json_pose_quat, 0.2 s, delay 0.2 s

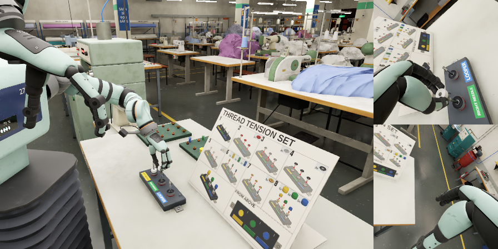R 468 -310 1225, 0 0 -100, 100 0 0, 81, tips 13 -10 103, 18 89 104, 3 90 105. L 460 141 894, 2 -1 -100, -89 45 -3, 14, tips 13 -26 104, 20 -52 106, 6 -53 105. Base. Camera 664 -575 1336, -14 92 -37, 99 15 -1
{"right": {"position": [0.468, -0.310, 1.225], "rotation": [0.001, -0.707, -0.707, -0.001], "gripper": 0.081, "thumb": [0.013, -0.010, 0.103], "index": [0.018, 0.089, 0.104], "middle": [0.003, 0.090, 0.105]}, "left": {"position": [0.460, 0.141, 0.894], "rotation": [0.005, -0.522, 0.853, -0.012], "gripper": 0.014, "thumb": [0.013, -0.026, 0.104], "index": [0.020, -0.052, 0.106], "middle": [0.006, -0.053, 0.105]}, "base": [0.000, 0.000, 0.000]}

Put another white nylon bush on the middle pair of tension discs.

{"left": {"position": [0.460, 0.142, 0.889], "gripper": 0.000, "thumb": [0.013, -0.034, 0.102], "index": [0.019, -0.048, 0.104], "middle": [0.006, -0.050, 0.104]}}
